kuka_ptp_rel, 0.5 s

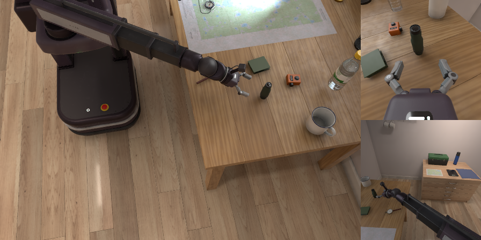R joints -55 125 104 25 -30 152, 524 740 71, 33 83 -45, 93 -38 -1, 70. Torso joints 409. Camera 1099 386 1120, -42 5 -91, 17 99 -2

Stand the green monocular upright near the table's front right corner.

PTP_REL {A1 -0.03, A2 0.0, A3 0.0, A4 -0.17, A5 -0.08, A6 0.16}
SET_torso({t1 -16.1})
